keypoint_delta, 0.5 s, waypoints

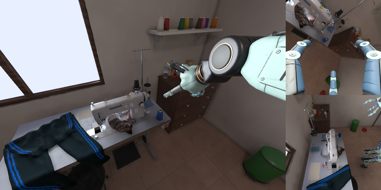R 159 235 383, -9 70 71, 85 -32 43, 128, tips 0 -72 147, 62 36 147, -62 36 147. Base. Camera 754, 0 59 81, 100 0 0

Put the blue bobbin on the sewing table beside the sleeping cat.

R509558532590535463414495505t500513499i481490499m519490499
